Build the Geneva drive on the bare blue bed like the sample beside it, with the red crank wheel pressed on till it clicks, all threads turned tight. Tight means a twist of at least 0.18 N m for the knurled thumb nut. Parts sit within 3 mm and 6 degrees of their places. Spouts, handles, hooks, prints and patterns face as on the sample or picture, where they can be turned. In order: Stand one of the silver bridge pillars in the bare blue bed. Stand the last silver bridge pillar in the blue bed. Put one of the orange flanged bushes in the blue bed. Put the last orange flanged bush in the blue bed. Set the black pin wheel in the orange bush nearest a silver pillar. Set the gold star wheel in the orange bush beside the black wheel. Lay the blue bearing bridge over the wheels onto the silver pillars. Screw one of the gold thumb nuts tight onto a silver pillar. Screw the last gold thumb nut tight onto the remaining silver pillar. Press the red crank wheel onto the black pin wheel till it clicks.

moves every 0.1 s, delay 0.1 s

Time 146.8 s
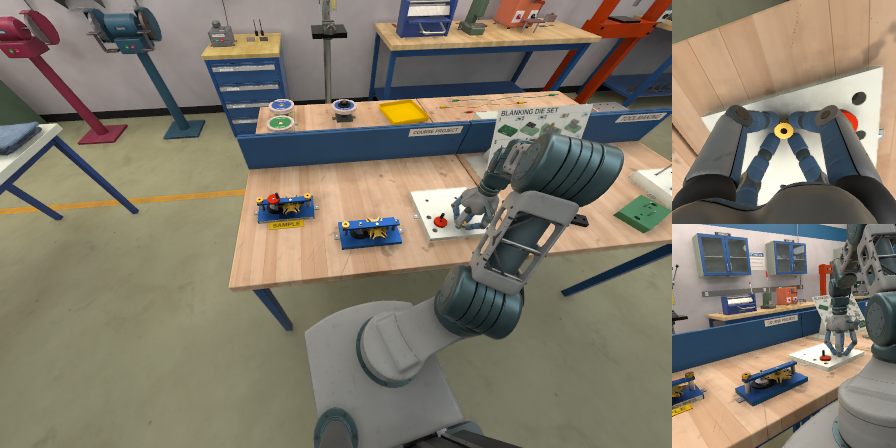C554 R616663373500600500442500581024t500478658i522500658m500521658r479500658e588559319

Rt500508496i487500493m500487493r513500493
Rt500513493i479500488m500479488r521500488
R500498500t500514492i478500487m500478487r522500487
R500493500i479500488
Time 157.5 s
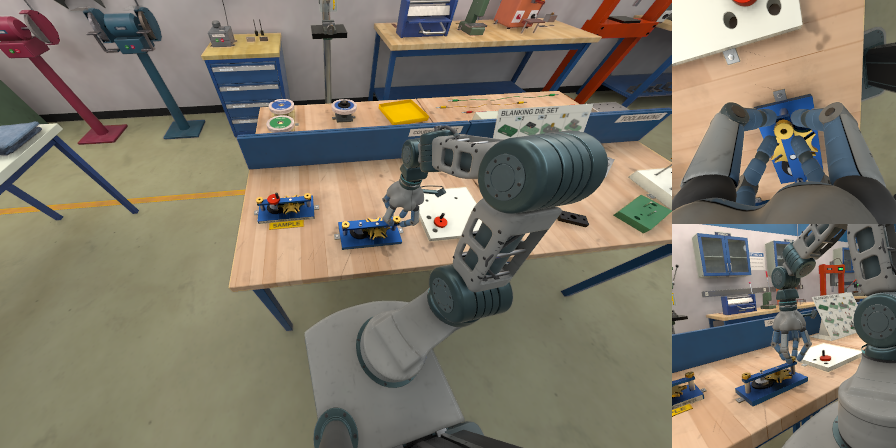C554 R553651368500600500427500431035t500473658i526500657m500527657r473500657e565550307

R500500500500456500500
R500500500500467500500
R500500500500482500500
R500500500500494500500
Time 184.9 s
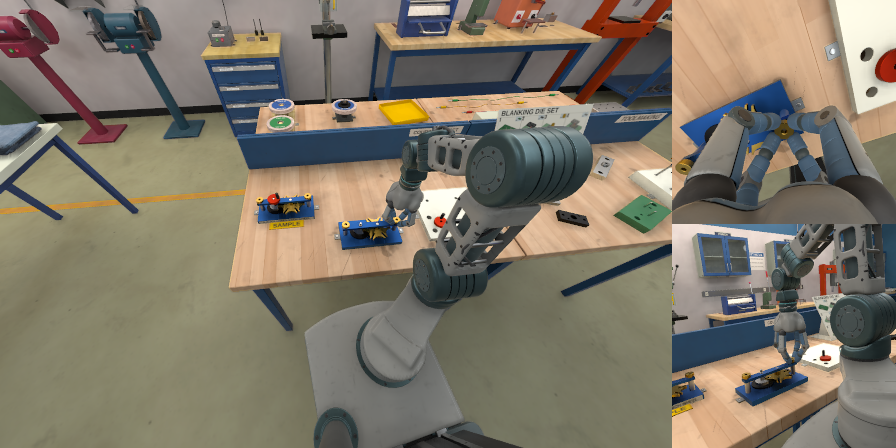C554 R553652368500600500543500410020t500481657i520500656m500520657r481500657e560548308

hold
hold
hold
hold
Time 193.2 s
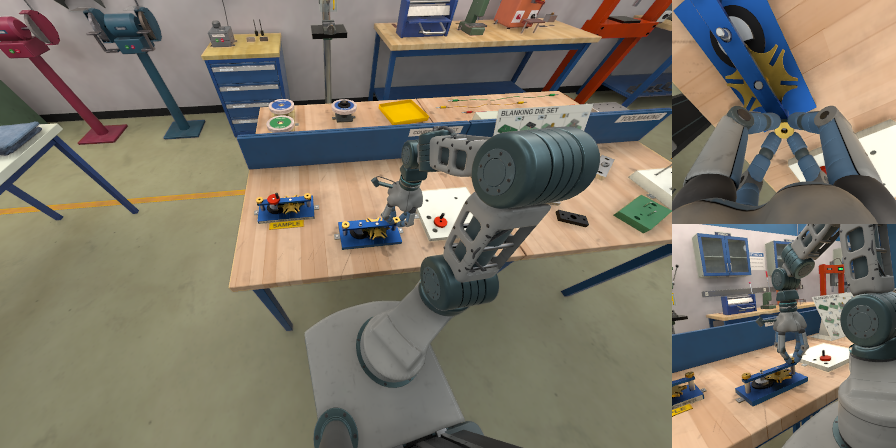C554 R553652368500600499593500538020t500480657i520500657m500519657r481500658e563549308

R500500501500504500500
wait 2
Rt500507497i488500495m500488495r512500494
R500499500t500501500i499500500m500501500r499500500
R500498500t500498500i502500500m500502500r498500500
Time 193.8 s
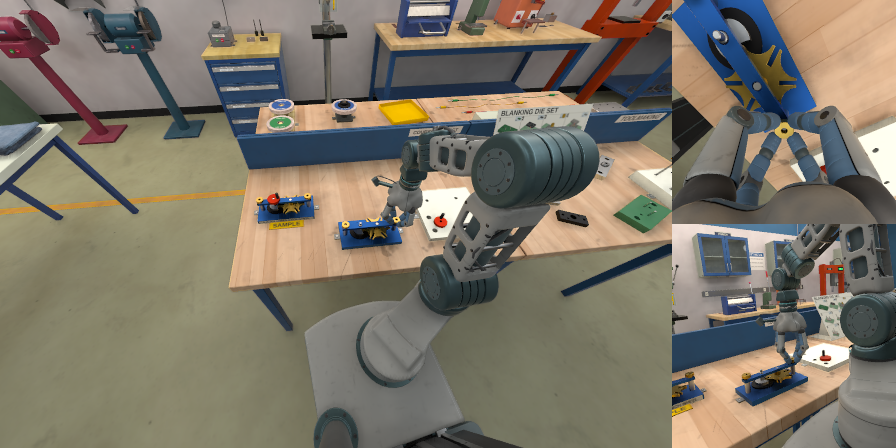C554 R553652368500600499594500535020t500480657i520500657m500519657r481500658e562549308

R500498500t500496500i504500500m500504500r496500500
R500496501t500490499i510500499m500511499r488500499
R501492501t500479499i519500499m500519499r479500499
R505487500500499500500t500484500i515500500r483500500
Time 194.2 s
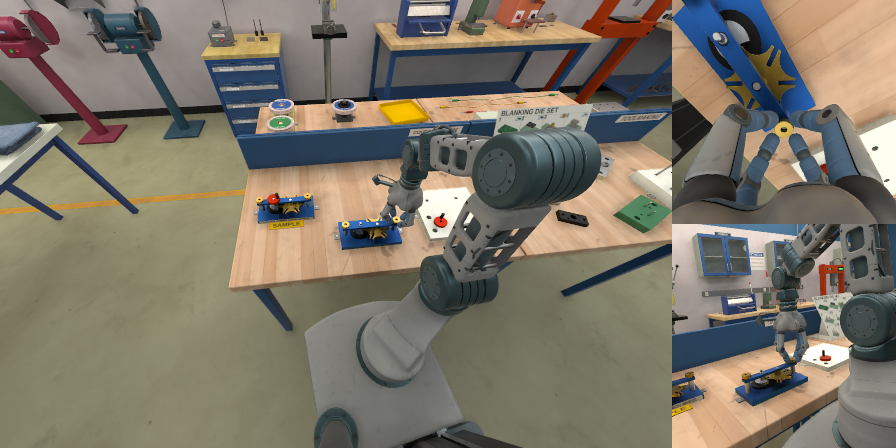C554 R553651368500600500594500534031t500475657i525500658m500524658r476500658e562549308

R511484501500496500500m500510500r490500500
R520488503500483500500t500499501
R527494505500469500500
R531500505500462500500
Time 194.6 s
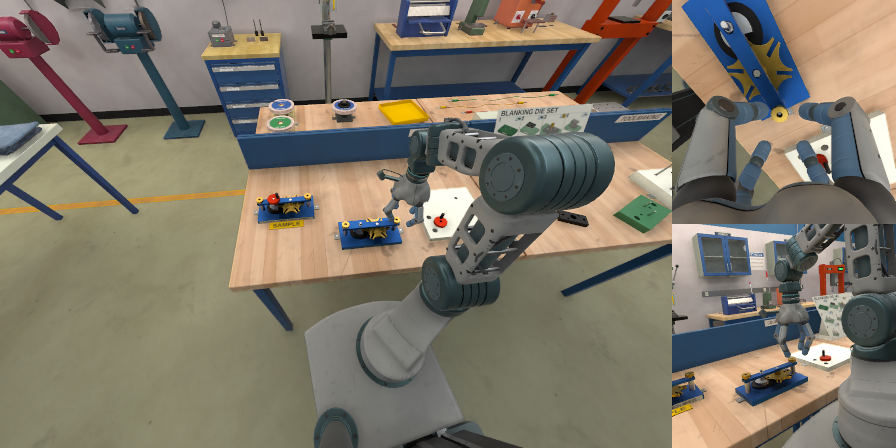C554 R558645369500600500590500544062t500459657i540500657m500540657r460500658e564549305

R531503504500461500500
R531505505500461500500
R530506505500461500500
R530506505500461500500
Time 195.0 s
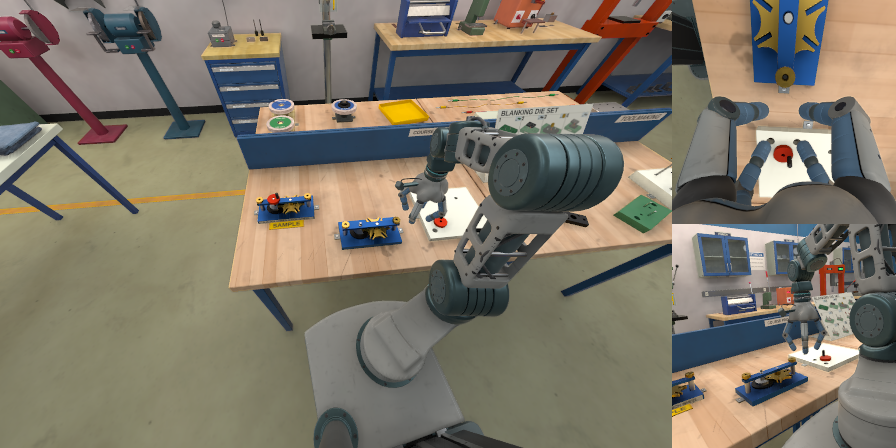C554 R571646371500600500552501586061t500460658i540500657m500540657r460500658e568549307

R531505505501461500500
R531505505501461500500
R530506504500462499500
R527505504500466499500
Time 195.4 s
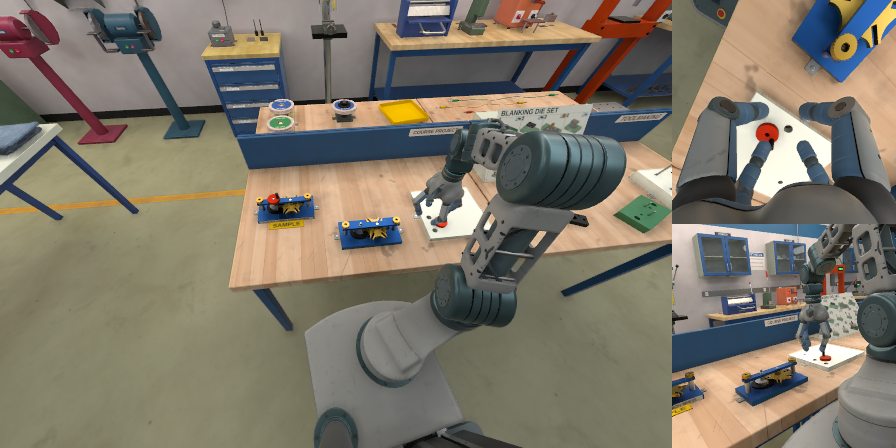C554 R584649373499600500496500600061t500460658i540500657m500540657r460500658e573551310

R523504504500471500500
R517503503500480500500
R512502502501488499500
R507501501501494499500
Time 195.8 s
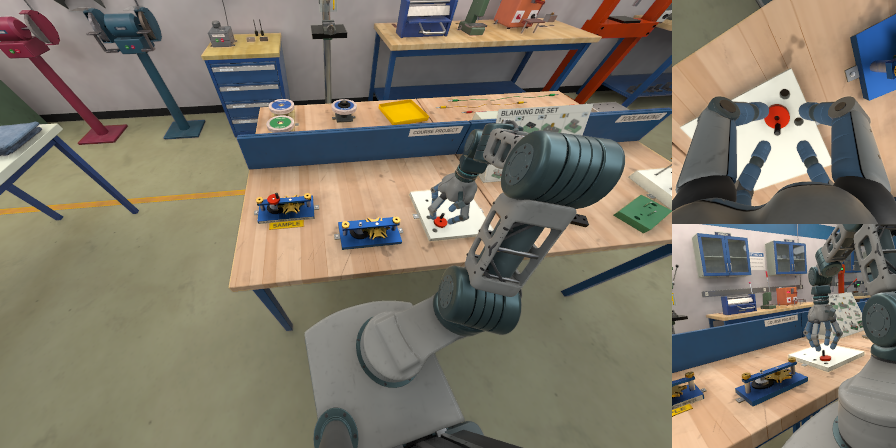C554 R594651375499600499455500589061t500460658i540500657m500540657r460500658e577554313

R505500501
R504501501500500500500
hold
hold
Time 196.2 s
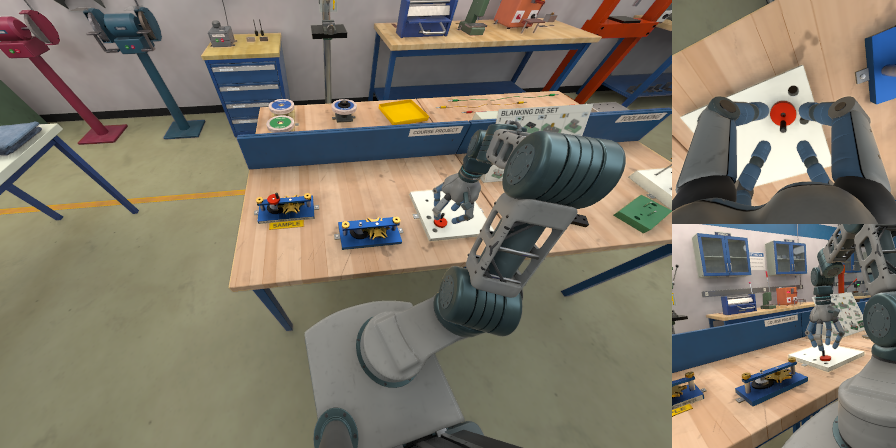C554 R597651375500600500450500587061t500460658i540500657m500540657r460500658e579554313

hold
hold
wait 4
R500506500
R500513499
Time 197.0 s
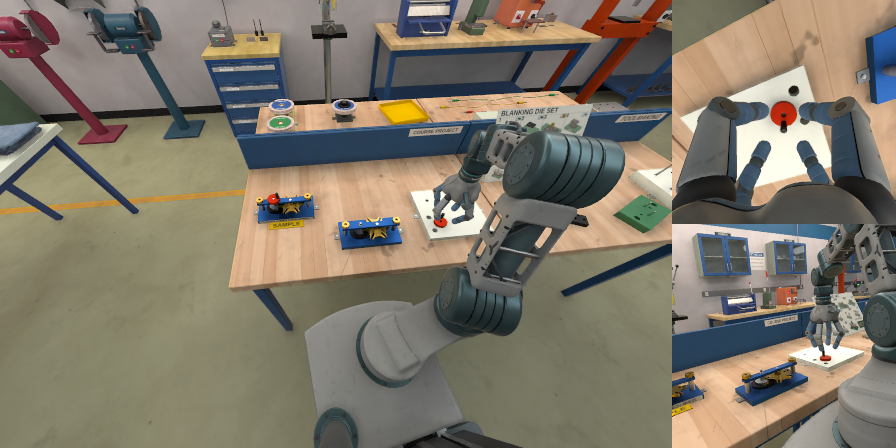C554 R597651375500600500450500587061t500460658i540500657m500540657r460500658e579554313

R500519499
R500522500
R500519500
R500513500
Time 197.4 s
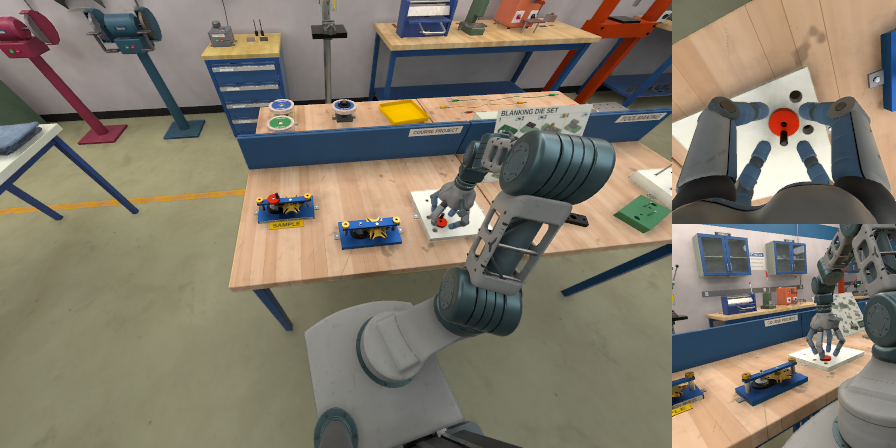C554 R597660375500600500451500587061t500460658i540500657m500540657r460500658e580556316

R500507499
R500503500
hold
hold
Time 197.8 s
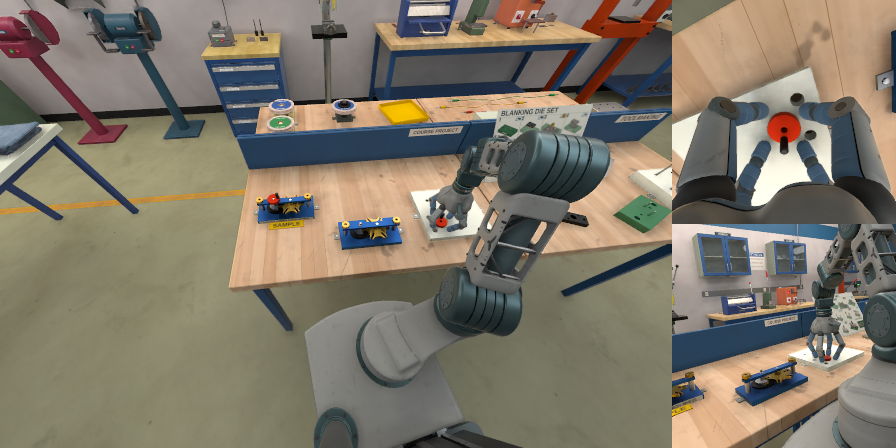C554 R597663375500600500451500587061t500460658i540500657m500540657r460500658e580557318

hold
Rt500506500i495500500m500495500r505500500
hold
Rt500506500i495500500r505500500
Rt500506500i495500500m500495500r505500500
Rt500506500i495500500m500495500r505500500
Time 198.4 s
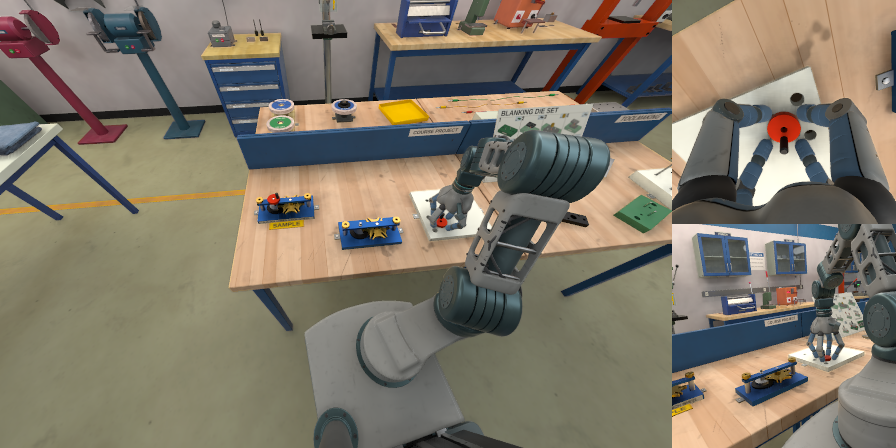C554 R597663375500600500451500587051t500466658i535500657m500536657r464500658e580557318

Rt500506500i495500500r505500500
Rt500506500i495500500m500495500r505500500
Rt500501499i495500500m500501500r505500500
Rt500503499i498500499m500498499r502500499
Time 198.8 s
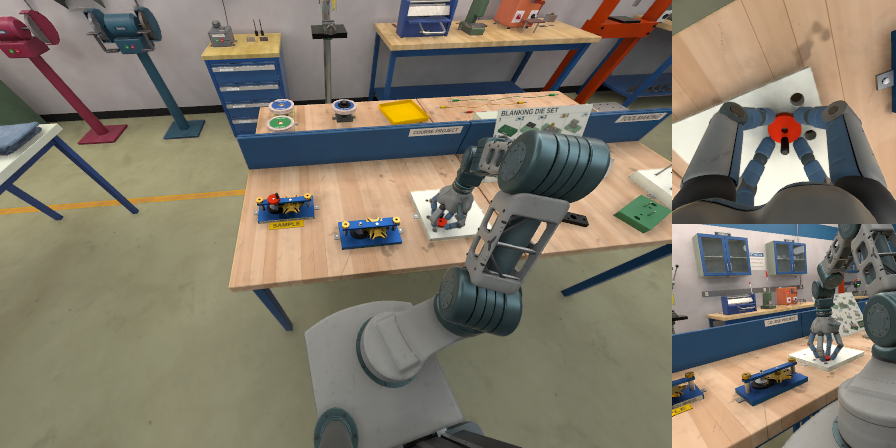C554 R597663375500600500451500587042t500472658i531500658m500532658r469500658e580557318

Rt500513494i482500492m500481492r518500492
Rt500524488i467500482m500466482r533500482
Rt500530483i458500473m500457473r542500473
Rm500458474
Rt500524487i464500478m500464479r536500478
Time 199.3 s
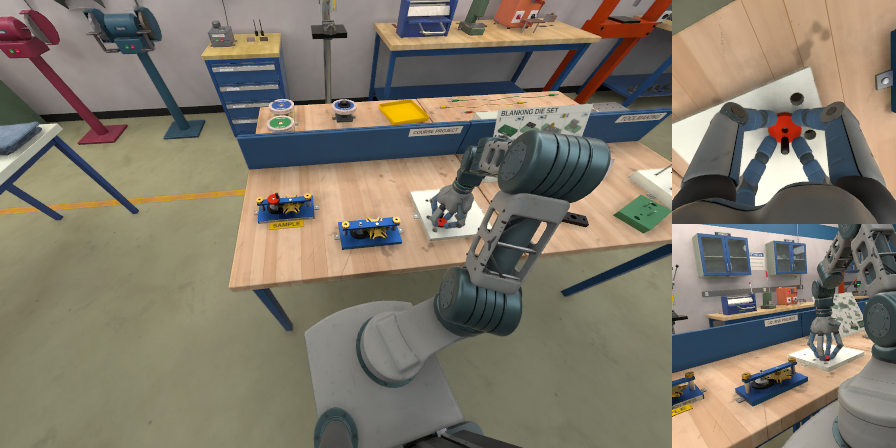C554 R597662375500600500450500587035t500475656i527500656m500529656r473500656e580556318

Rt500520491i470500484m500470484r530500484
Rt500516493i475500488m500475488r525500488
Rt500512495i481500491m500480491r519500491
Rt500507497i490500496m500490496r510500496
R500501500t500501500i499500500m500499500r501500500
Rt500498500i502500500m500502500r498500500
R500501500t500496500i504500500m500504500r496500500
Rt500490500i509500500m500509500r491500500
Rt500488500i511500500m500511500r489500500
Rt500492501i508500501m500506501r492500501
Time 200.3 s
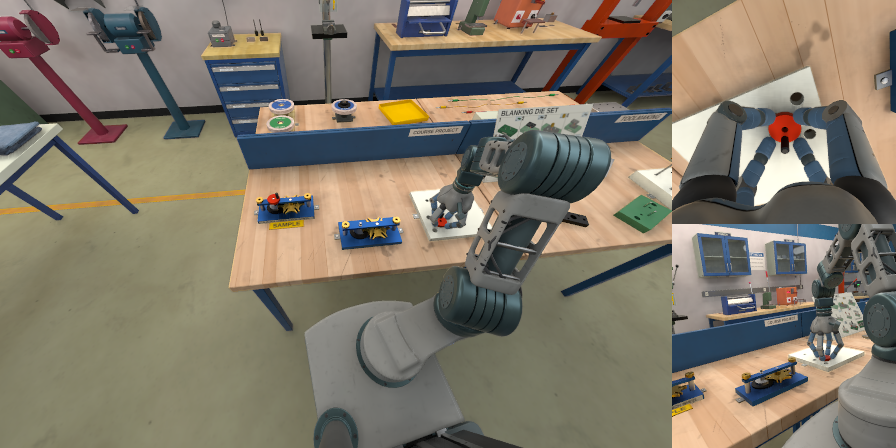C554 R597662375500600500451500587045t500469657i532500657m500533657r469500657e580556318

Ri503500500m500501500r497500500
hold
Rt500505500i495500500m500495500r504500500
Ri496500500
Rt500505500i496500501
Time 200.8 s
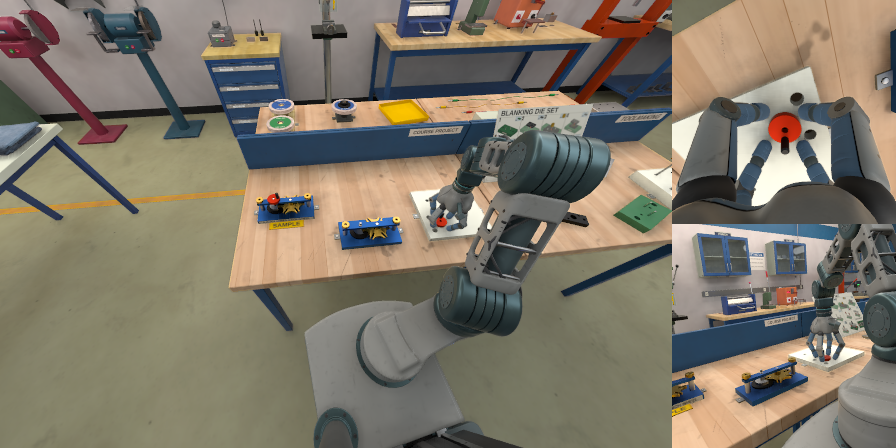C554 R597662375500600500451500587057t500462658i538500657m500538657r462500657e580556318

Rt500505500i496500500m500496500r504500500
Rt500505500i495500500m500496500r504500500
Rt500505500i495500500m500496500r504500500
Rt500505500i495500500m500496500r504500500
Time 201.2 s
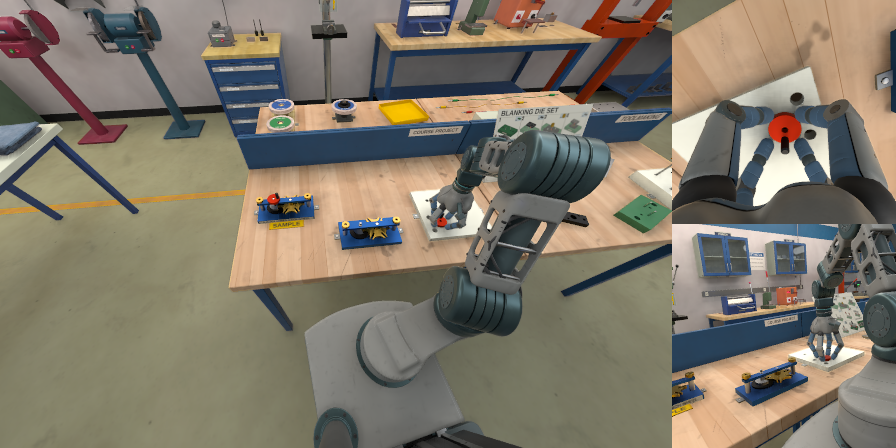C554 R597662375500600500451500587045t500469658i533500657m500533657r467500657e580556318

Rt500505500i495500500m500499500r504500500
Rt500500499i500500499m500501500r504500500
Rt500506498i492500497m500492498r507500498
Rt500517492i475500488m500474488r523500489
Rt500522489i467500483m500467483r530500484
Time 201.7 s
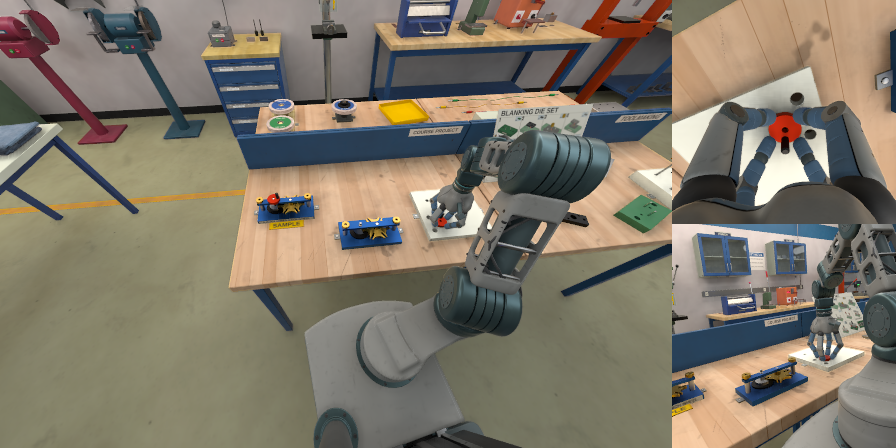C554 R597662375500600500451500587039t500473657i529500657m500531657r471500657e580556318

Rt500518492i473500487m500473487r525500488
Rt500512495i481500491m500480492r518500492
Rt500505499i488500495m500489496r509500496
Rt500506498i489500495m500488495r510500495
Ri488500494m500487494r511500494
R500500500t500507497i486500494m500486494r513500494
R500494499t500508496i485500493m500485493r514500493
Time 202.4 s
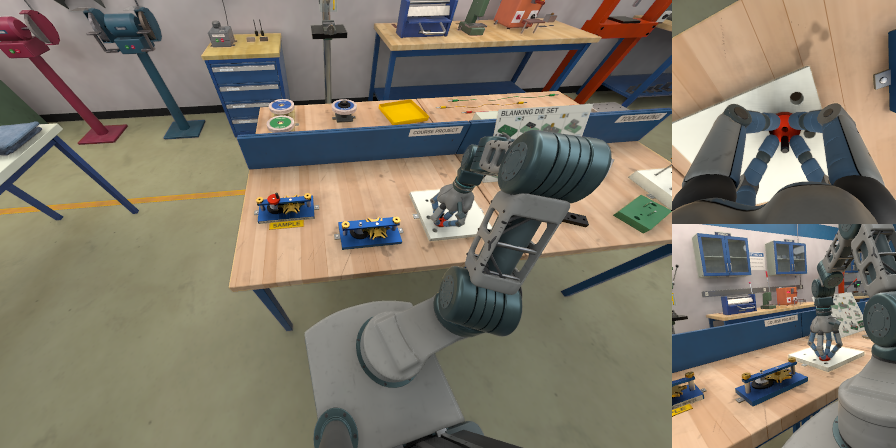C554 R597662375500600500450500587026t500480655i522500655m500525655r477500655e580556318

R499482500i484500492m500484492r515500493e499497490
R498468500t500509495i483500491m500482491r516500492e497494485
R492463499500503500500t500510495i482500490m500481491r517500491e493492484
R482467498500509500500t500511495i481500490m500480490r518500491
